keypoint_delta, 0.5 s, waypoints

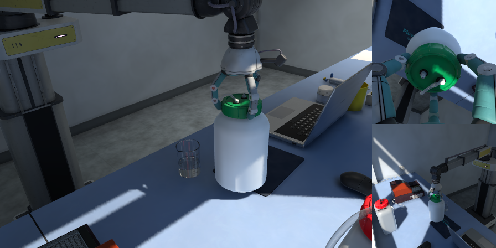R 114 346 741, 0 100 0, -67 0 -75, 91, tips 0 -55 146, 45 27 146, -46 26 146. Camera 593, -3 47 88, 100 7 0

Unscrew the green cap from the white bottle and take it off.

R388500361504500474499500524t500542490i448469475m552471475
